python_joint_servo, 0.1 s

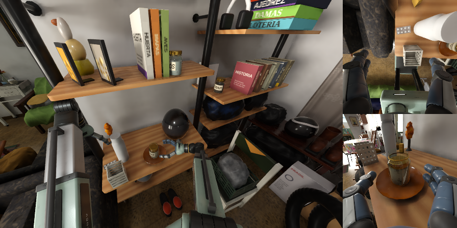R joints 35 72 24 80 -89 -18, 527 -207 81, 53 83 -17, 84 -53 0, 103, tips 0 -61 145, 12 60 147, -12 60 147. L joints 0 115 146 0 -115 90, 562 170 255, 0 0 -100, 0 -100 0, 126, tips 0 75 145, 12 -74 147, -12 -74 147. Torso joints 612. Camera 40 -38 735, 74 -35 -57, -43 -90 0
right.servo_j([0.603, 1.263, 0.024, 1.397, -1.555, -0.313])
right.gripper.move(0.103)
right.move_thumb(0.000, -0.061, 0.145)
right.move_index(0.012, 0.060, 0.147)
right.move_middle(-0.012, 0.060, 0.147)
left.servo_j([0.000, 2.014, 0.146, 0.000, -2.010, 1.571])
left.gripper.move(0.126)
left.move_thumb(0.000, 0.075, 0.145)
left.move_index(0.012, -0.074, 0.147)
left.move_middle(-0.012, -0.074, 0.147)
torso.move(0.612)

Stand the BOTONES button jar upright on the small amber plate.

right.servo_j([0.704, 1.307, 0.023, 1.368, -1.661, -0.288])
right.gripper.move(0.104)
